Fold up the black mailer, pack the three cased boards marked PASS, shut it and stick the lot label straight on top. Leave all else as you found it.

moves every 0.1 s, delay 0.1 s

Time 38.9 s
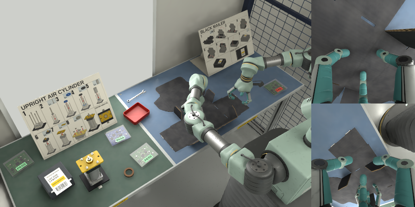C548 R625801537496600496438494421046t500469634i527516634m473516634e695726528 L563821528501600500400501493074t500545646i540478647m461478646e552756458

R514527535495529505500t500496502i499499498m501499498e514525501
R514531530496523505500t500496498m500500497e513523500 Lm498497501
R515534524497516503500t500499498i501501498m499501498e509524500 Li495498501
R513538517498509502500t500502497i502501500m498501500e506525499
R512539511
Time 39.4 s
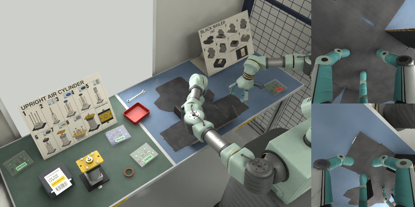C548 R630813548489599492419486443043t500469633i525514632m475514632e699735528 L563821528501600500400501493074t500545646i539478647m461478646e552757458

R508534507
R504528503 Lm498497502
R500518499 Lt500500501
R496509496501500500500
R494503495
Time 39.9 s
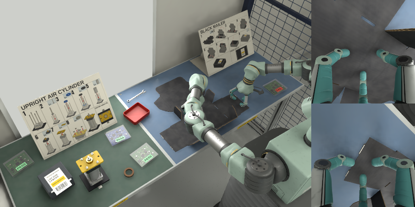C548 R632824550488599492418486444044t500470632i526515632m474515633e699741528 L563821528501600500400501493074t500545647i540477647m462478647e552756458

R493500495
R494496496 Lt500500499
R495493497 Li494498501m497496501
R496490497t500503500
R496488497
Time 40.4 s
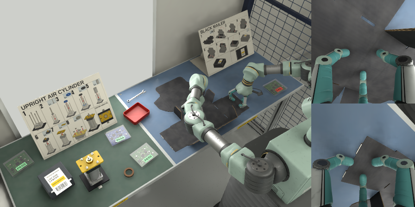C548 R631823549489599493418486444046t500467634i526515632m474515633e699741528 L563821528501600500400501493074t500545646i540478647m462478647e552756458

R496485497499500501500t500505499 Li494498500m496496500
R495482497499500502500t500506498
R493479495498500503500t500507497
R491478494497500504500t500508497
R488477492496499505500t500508496 Li494498501
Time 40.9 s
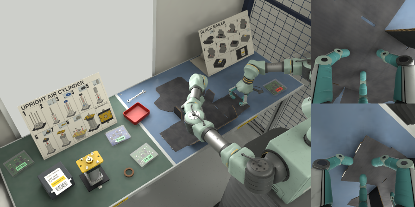C548 R630817549486599491418484445046t500466634i526515632m474515633e700738528 L563821528501600500400501493074t500545646i539478646m461478646e552756458

R485477490496499506500t500509496 Lt500500501
R482478488496499506500t500509496
R480480486496499506500t500509497
R478483485496499505500 Li494498501
R479485485497499504500t500502503i505503504m495503504
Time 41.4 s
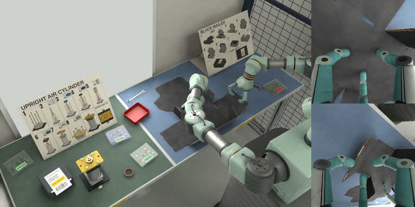C548 R625808545480597487420476445041t500474629i526515632m474515633e700736528 L563821528500600500400500493074t500545647i539478646m461478646e553756458

R490482493t500493512i509505511m491505511 Lm497496501
R505479503499500501500t500483516i508505511m491505511
R517485512500500500500t500484511i507504508m493504508 Lt500501500
R522497514
R520514513t500494502
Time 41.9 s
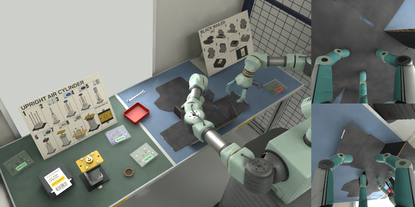C548 R625803545478596485421473445068t500458646i537521645m463521645e702733528 L563821528500600500400500493074t500544647i539477647m461477646e553756458

R517526511t500499500 Lt500501500m497497502
R511535507t500500499
R506538504499500501500 Lm498497502
R502530501
R500518500
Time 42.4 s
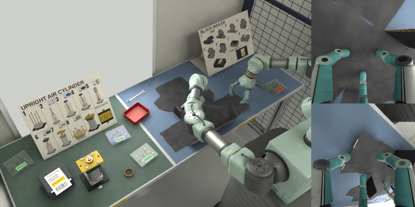C548 R630815548478596484421473446070t500457645i538521645m463521645e704740528 L563821528501600500400501493074t500545647i539477647m461477647e552756458

Lm497497501
hold
Li493499500
hold
R498499499
R489500494500501501500
R479501487499501502500
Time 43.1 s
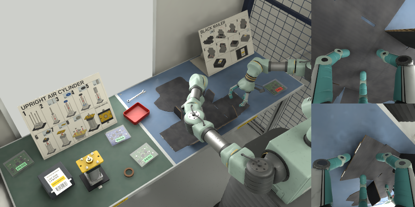C548 R630817548477596484421472446070t500457645i538521645m463521645e703741528 L563821528501600500400501493074t500545647i539477647m461478647e552756458

R470501480498500503500
R466499477497500504500 Lm497496500
R473494481497500505500 Lt500499499
R482488487497500505500
R490477493496500505500 Lt500499500
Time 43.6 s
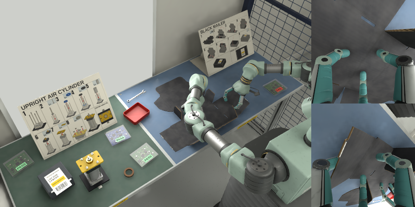C548 R619817542473594482422467447070t500457645i538521645m463521645e699743528 L563821528501600500400501493074t500545646i539477646m461477646e552756458

R491468494496500505500
R488462492 Lt500500501i494499501
R484461489e492480502
R479463486500500500500t500502500 Lm498497502
R475467482501500498500 Lt500501500
